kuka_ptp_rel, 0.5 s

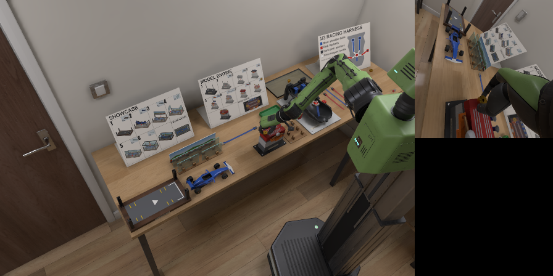R joints -48 66 112 -41 71, 288 -452 152, -5 -17 -98, 96 -27 -1, 9, tips 15 31 124, 15 64 125, 6 46 63, -10 43 56. Torso joints 901. Base. Camera 747 606 1447, -9 -63 -77, -99 14 0

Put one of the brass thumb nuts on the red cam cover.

PTP_REL {A1 1.03, A2 -1.98, A3 -0.96, A4 0.71, A5 -2.05}
GRIP(0.0)
